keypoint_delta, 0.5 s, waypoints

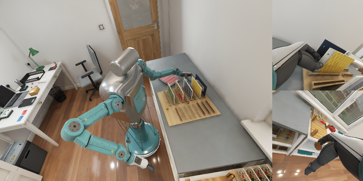R -136 913 266, 0 100 0, 93 0 -38, 96, tips 15 -12 123, 21 106 124, 4 106 125. L 398 993 1080, 19 26 -95, -98 1 -19, 7, tips 15 -35 124, 21 -58 126, 4 -57 126. Base. Camera 1076, -14 68 72, 98 20 0

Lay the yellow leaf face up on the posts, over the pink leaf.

R500500500 L502503491507499501493499499t502476491i499519493m500511496 B500500500
